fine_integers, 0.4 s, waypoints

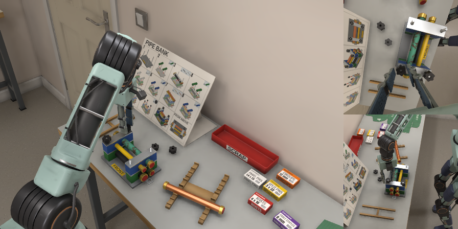R 502 286 124, -1 0 -100, -93 -37 1, 38. Base. Camera -140 -493 974, 59 51 -63, 66 -75 0
50244,28601,12388,25946,-17687,-110,3784,0,0,0

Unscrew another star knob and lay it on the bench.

50190,28545,12436,15183,-27455,-12,3788,3,15,0
